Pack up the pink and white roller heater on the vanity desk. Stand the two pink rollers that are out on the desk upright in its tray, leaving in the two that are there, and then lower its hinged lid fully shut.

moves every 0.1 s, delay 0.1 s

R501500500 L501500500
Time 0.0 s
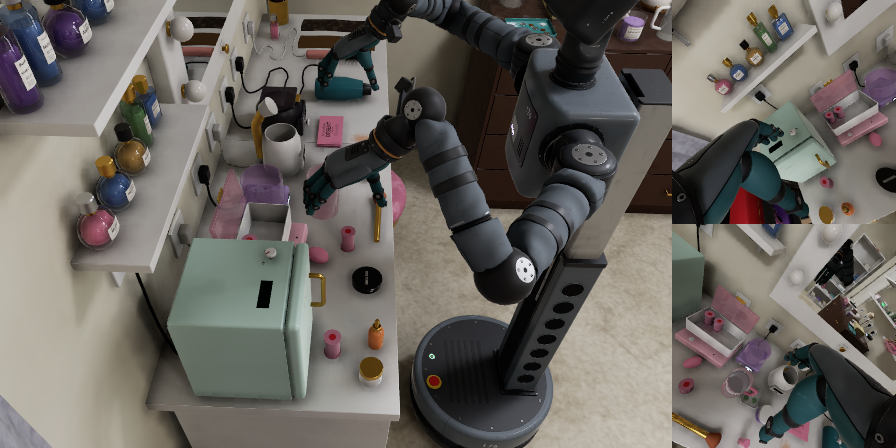C546 R507666521500600500400500504096t515488623i521606624m504606625r487607622l472604602e568646569 L506656417500600500600500496096t515512623i521394624m504394625r487393622l472396602e560644368

R501502500 L501502500
R501507500e499508499 L501507500e499509502
R502515500e499515499 L502515500e499515501
R502520500e500518500 L502520500e500517499
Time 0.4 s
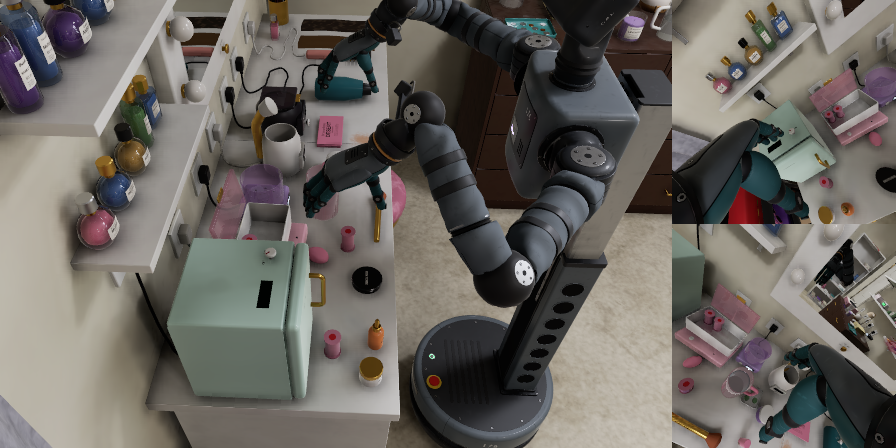C546 R507668521500600500400500504096t515488623i521606624m504606625r487607622l472604602e568647569 L506658417500600500600500496096t515512623i521394624m504394625r487393622l472396602e560646368

R501520500e500519500 L501520500e500519500
R501518500e499519499 L501518500e498520500
R501518500e498519499 L501518500e499519501
R501520500e498521499 L502520500e499520501
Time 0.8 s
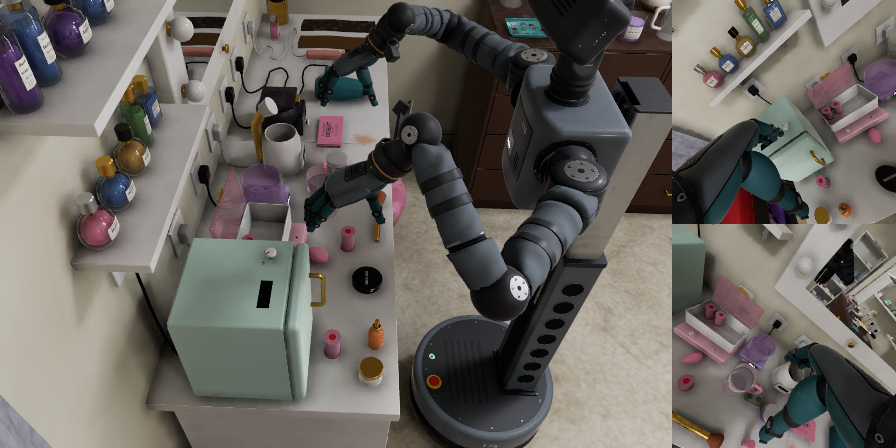C546 R507677521500600500400500504096t515488623i521606624m504606625r487607622l472604602e569655570 L505667417500600500600500496096t515512623i521394624m504394625r487393622l472396602e561654368

R502521500e498522499 L502521500e499522501
R502521500e499523499 L501521500e499523501
R501518500e498519499 L501518500e498520501
R501519499e498520499 L501519500e499520501
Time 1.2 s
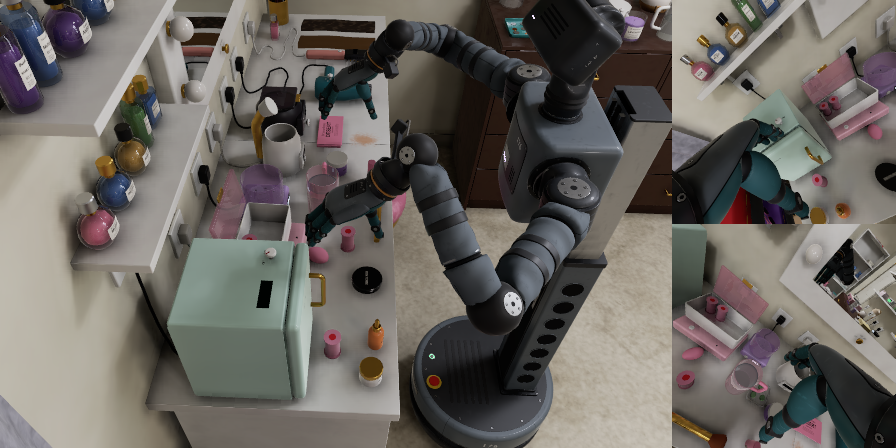C546 R508687521500600500400500504096t515488623i521606624m504606625r487607622l472604602e569665570 L506677417500600500600500496096t515512623i521394624m504394625r487393622l472396602e561663368

R501518500e498521499 L501518500e498521502
R501513500e497518498 L502513500e497517503
hold
L501500500
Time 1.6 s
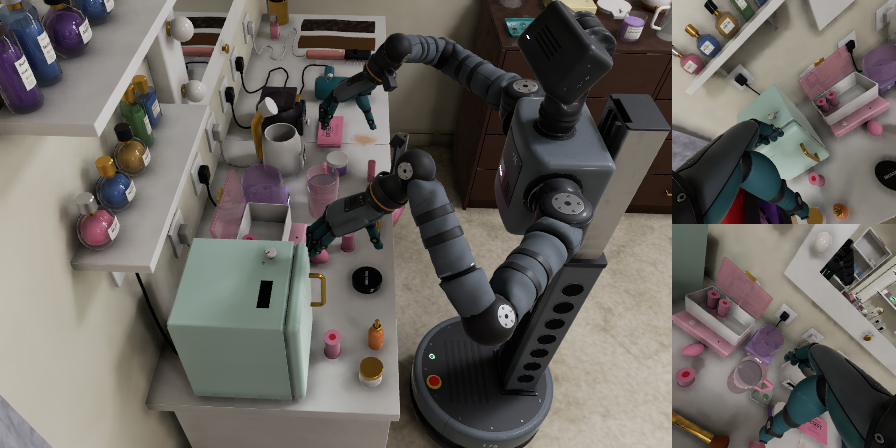C546 R507693521500600500400500504096t515488623i521606624m504606625r487607622l472604602e568673569 L506684417500600500600500496096t515512623i521394624m504394625r487393622l472396602e560672368

hold
hold
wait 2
Lr500502500
Li501500500m501500500r500520501l501508504
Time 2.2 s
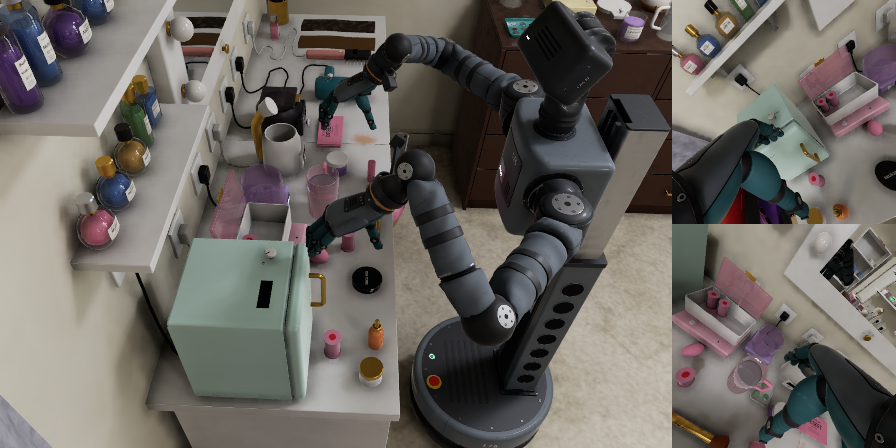C546 R507693521500600500400500504096t515488623i521606624m504606625r487607622l472604602e568673569 L506683417500600500600500496096t515512623i521394624m504394625r487393622l472396602e560672369

Li502500500r501551487l503537506
Li502500500m502500500r502562458l507561486
Lr502542447l506553460
Lr502515462l505527456
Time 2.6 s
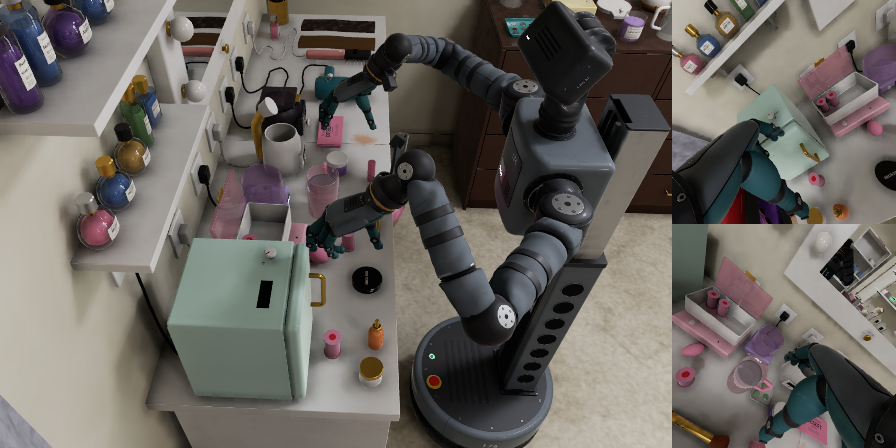C546 R507693521500600500400500504096t515488623i521606624m504606625r487607622l472604602e568673569 L506683417500600500600500496096t515512623i523395624m505394625r488445607l474435607e560672369

Ll501504474
Ll500500491
Lt500498501i501506501m500503500r500500497l500499494
L504499500499503501500t500492501i500511501m500508500l500500496
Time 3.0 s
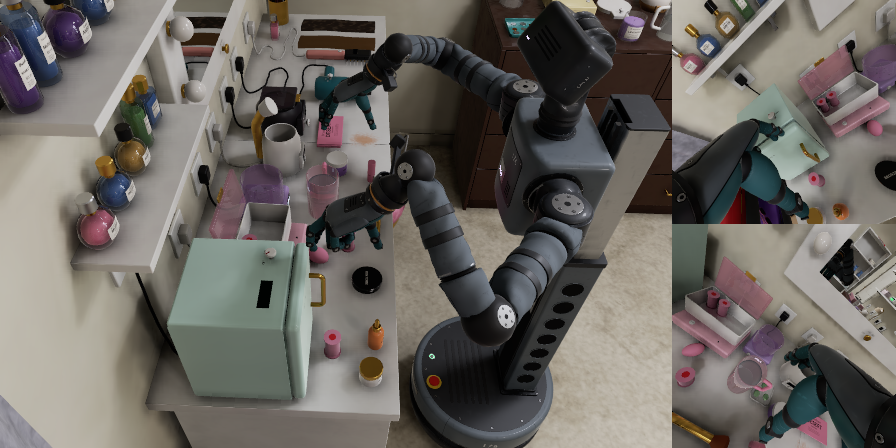C546 R507693521500600500400500504096t515488623i521606624m504606625r487607622l472604602e568673569 L506683417500600500600500496096t515512623i523395624m506394625r490460569l479461563e560672369

L506500500498507502500t500489501i500514501m500512500
L507503500498510503500t500488501i500512500m500512500r500500499
L507506499498513504500t500488500i500511500m500512500
L507510497497515505500t500488500i500504500m500511500
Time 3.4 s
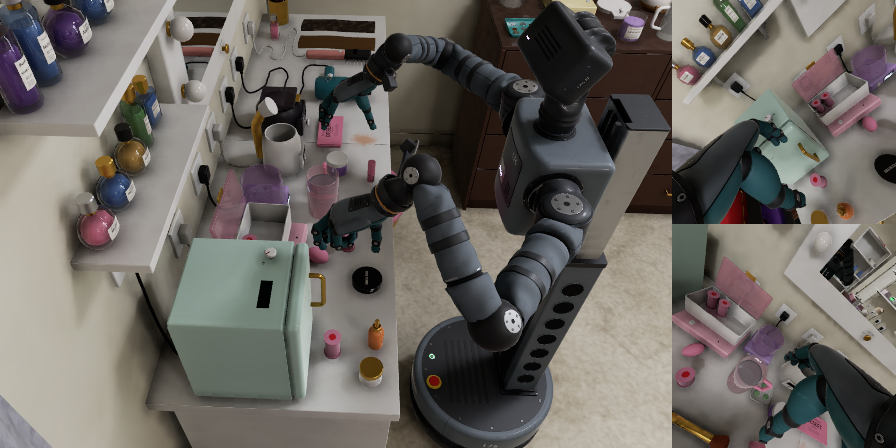C546 R507693521500600500400500504096t515488623i521606624m504606625r487607622l472604602e568673569 L507684417497600497599503484076t515500625i523411626m506407625r490460566l479461560e563673367

L507513496496516505500t500495500i500504500m500505500
L507516496496517505500i501500500m501500500
L506517496497517505500t500494500i500505500m500503500r500500499l500500499
L506518496497516505500t500499500i500501500m500502500r500499500l500499500
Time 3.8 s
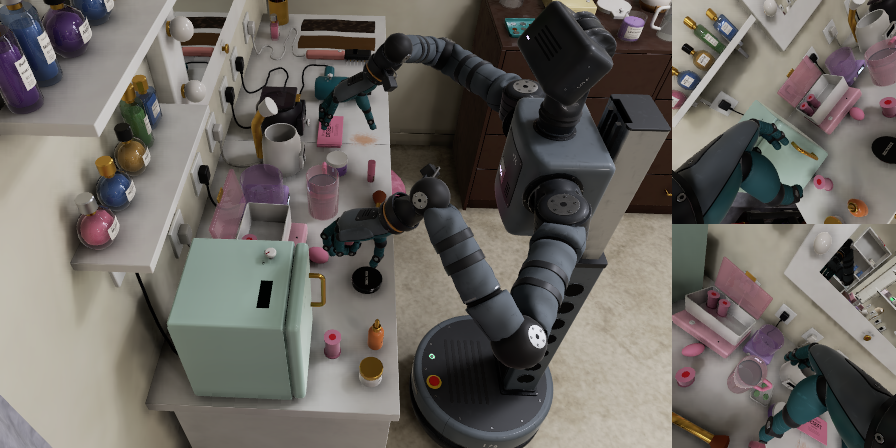C546 R507693521500600500400500504096t515488623i521606624m504606625r487607622l472604602e568673569 L510690415488599494591508460063t515492625i524416626m507414625r490460566l479461560e571676361

L505519495497516504500t500495500i500503500m500504500
L504519495496517504500t500501500i500499500m500501500l500500501
L503518495496517505500
L503518495497516505500m500499500
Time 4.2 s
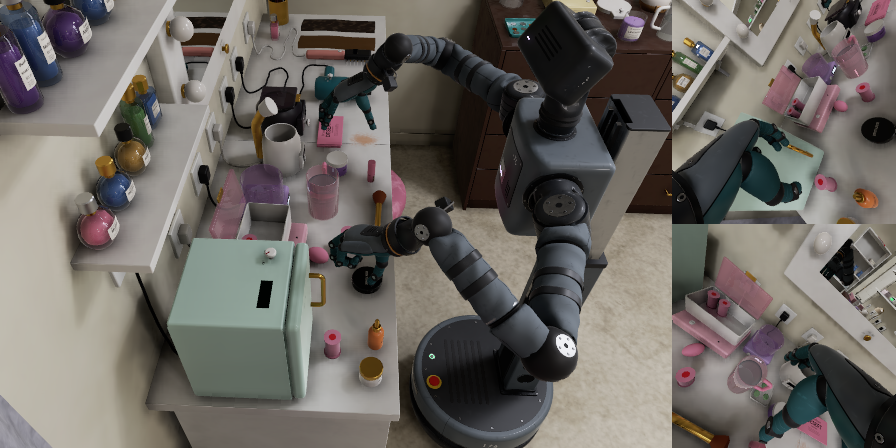C546 R507693521500600500400500504096t515488623i521606624m504606625r487607622l472604602e568673569 L511698413481598492580511441056t515488625i524418626m506417625r490459566l479460560e581677357

L503519495497516505500
L502519495496517505500r500501500
L501518495496517505500
L500518495497516505500
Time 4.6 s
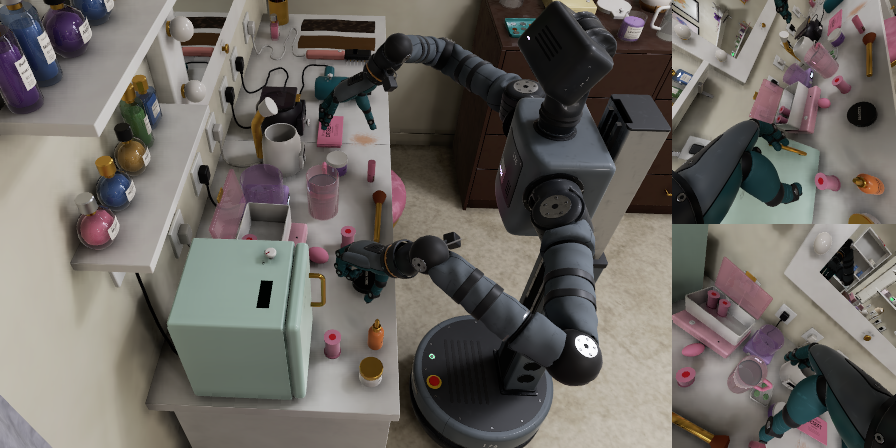C546 R507693521500600500400500504096t515488623i521606624m504606625r487607622l472604602e568673569 L511707411470595493558512420058t515490625i524417626m506417625r490460566l478461560e589675355

L500518495497516505500
L500517495496517505500
L500517495496517505500
L499517495496517505500
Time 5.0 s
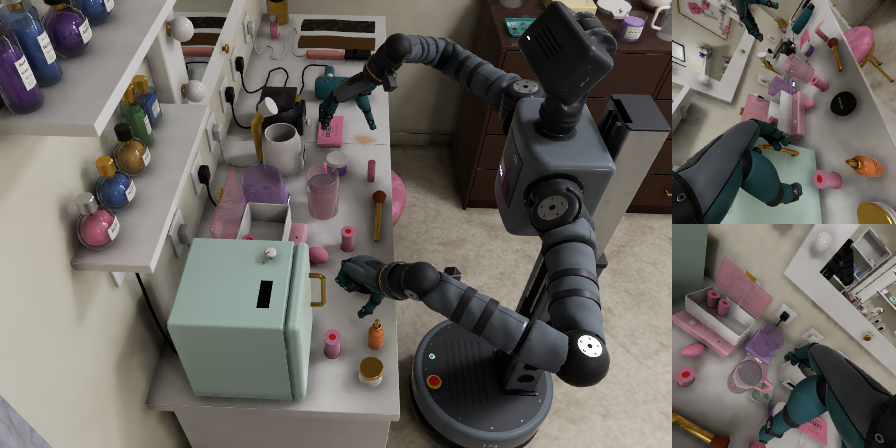C546 R507693521500600500400500504096t515488623i521606624m504606625r487607622l472604602e568673569 L510715409462593497536511407058t515490625i524417626m506417625r490460566l478461560e592675354

L498518495496516505500
L498518496496516505500
L498518496496517505500
L498520495496517505500
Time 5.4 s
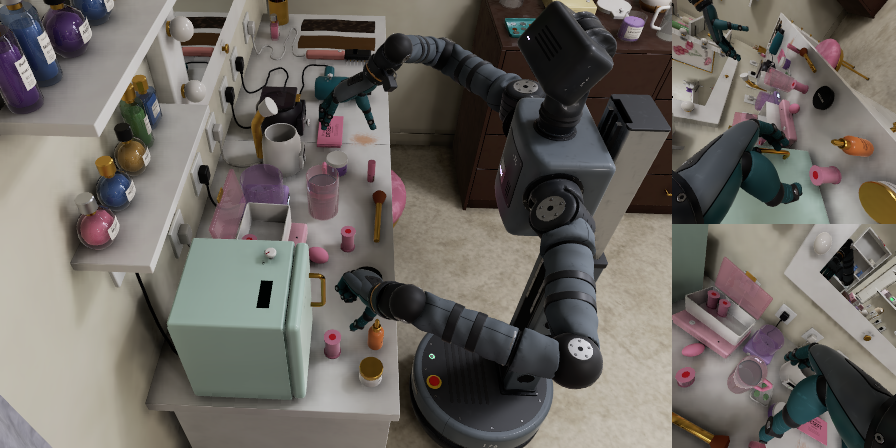C546 R507693521500600500400500504096t515488623i521606624m504606625r487607622l472604602e568673569 L509723407456590502511508401058t515490625i524417626m506417625r490460566l478461560e590678355

L497520495496517505500
L497520495496515504500
L497518496497512504500
L498515497498509503500
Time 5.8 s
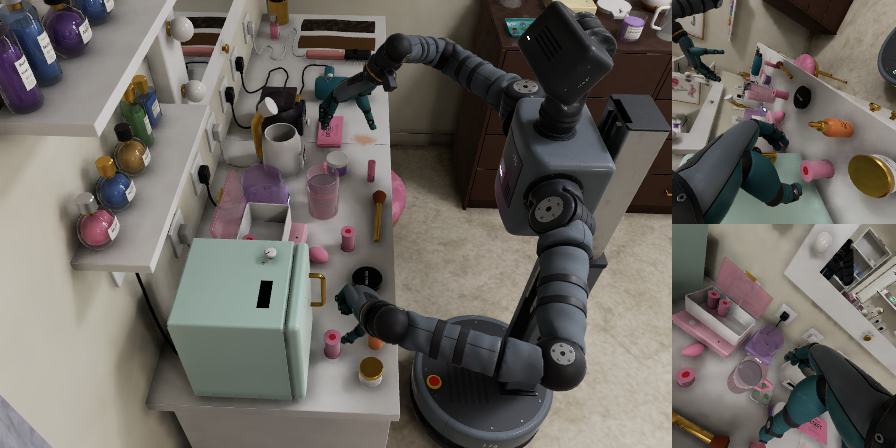C546 R507693521500600500400500504096t515488623i521606624m504606625r487607622l472604602e568673569 L507730405451587508489503401058t515490625i524417626m506417625r490460566l478461560e586682356

L499510498498506502500
L499505499499503501500
hold
L501499501
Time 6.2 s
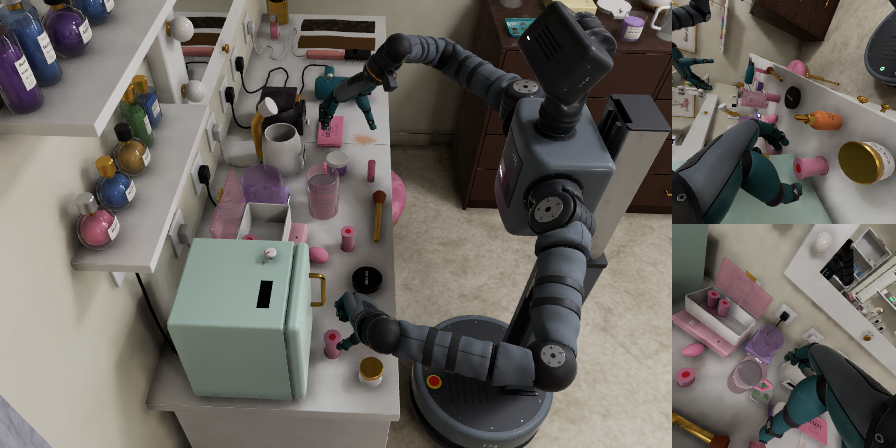C546 R507693521500600500400500504096t515488623i521606624m504606625r487607622l472604602e568673569 L506735404450586511479500402058t515490625i524417626m506417625r490460566l478461560e584685357

hold
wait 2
L502499500
hold
hold
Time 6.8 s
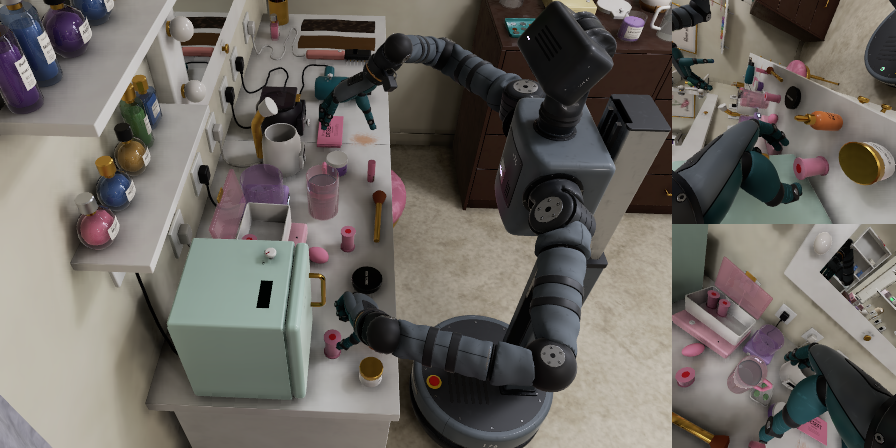C546 R507693521500600500400500504096t515488623i521606624m504606625r487607622l472604602e568673569 L506735404450586511479500402058t515490625i524417626m506417625r490460566l478461560e584685357

hold
L498506501t500499500m500501500
L495513502t500494500i500503500m500503500r500499499l501500498
L493517503t500498500i500502500m500502500r500499500l500500499e488508506
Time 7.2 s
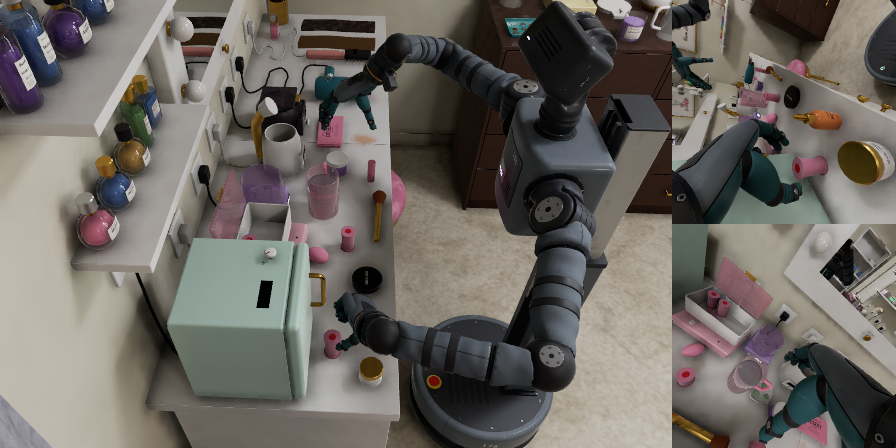C546 R507693521500600500400500504096t515488623i521606624m504606625r487607622l472604602e568673569 L505737404450586511479500402058t515489625i524417626m506417625r490460566l478461560e584686357

L492518502t500499500i500501500
L492517502t500493499i500504499m500504499r500500499l500500499
L493517502t500496500i500505500m500505500r500501500l500500501
L494514502t500496500i500505500m500505500
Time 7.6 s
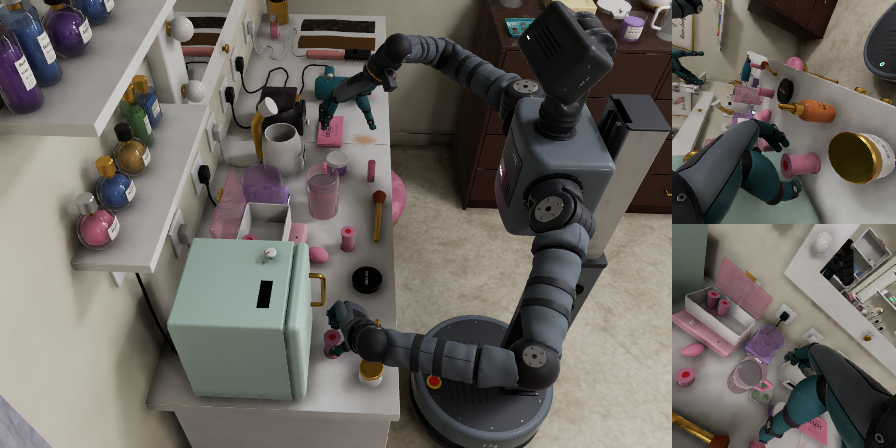C546 R507693521500600500400500504096t515488623i521606624m504606625r487607622l472604602e568673569 L501745405450586511479500402048t515484624i524421625m506421625r490459566l478461559e580690360

L496510502t500497500i500505500m500504500r500500501
L499505501t500496500i500505500m500505500
Li500505500m500505500
L501500500t500496500i500504500m500505500
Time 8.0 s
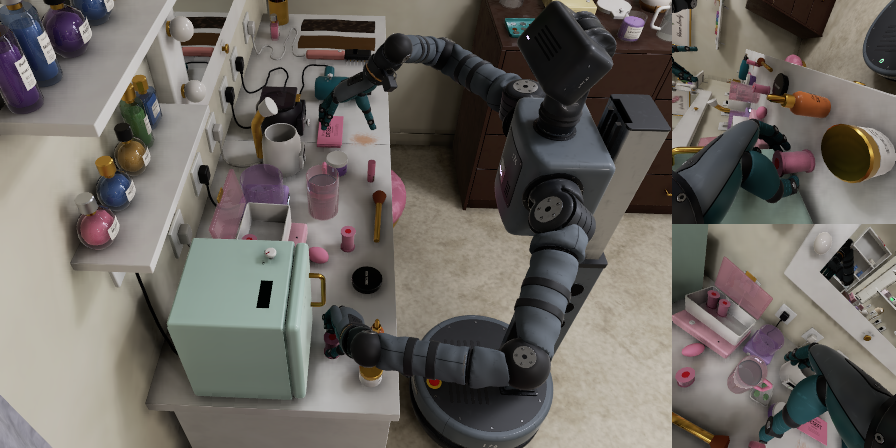C546 R507693521500600500400500504096t515488623i521606624m504606625r487607622l472604602e568673569 L499749405450586511479500402038t515480624i524427625m506427625r490460566l478461560e577693362

Lt499496500i500505500m500505500
Lt499496500i500505500m500505500
Lt500501500i500499500m500505500
L502498500t501496499i500502499m500501499r500500499l501500499
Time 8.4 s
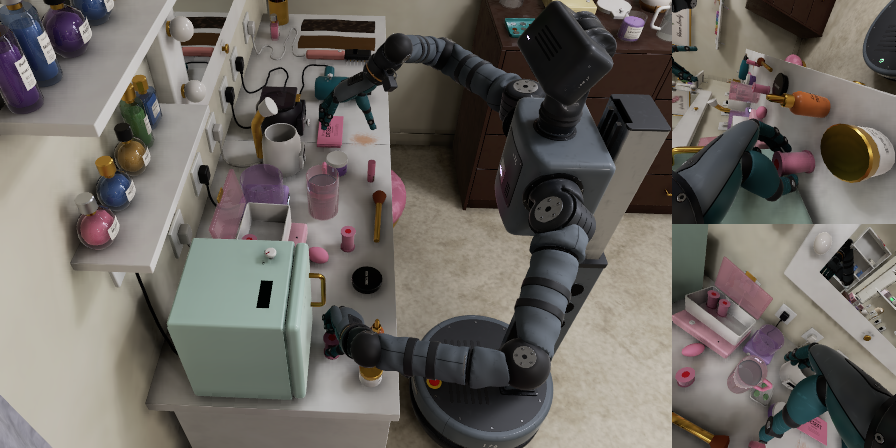C546 R507693521500600500400500504096t515488623i521606624m504606625r487607622l472604602e568673569 L499749405450586511479500402032t515478625i524431626m506431625r490460566l478461560e577693362

L505491500t501489498i499504499m500502499r500500497l501500498
L509483500t501485497i499506499m500503498l501500497
L514478505t500489498i499505499r500500497
L517477513500499500500i499507499m500505499r500500497l501500497
